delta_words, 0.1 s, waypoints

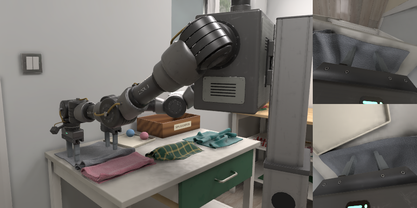R -217 390 1215, 0 100 0, 69 0 -73, 52. L -354 390 1069, 0 100 0, -69 0 73, 52. Base. Camera 410, 0 15 99, 100 0 0

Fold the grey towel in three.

R down 6 open 1 L right 1 down 5 tipaway 0 B500500499
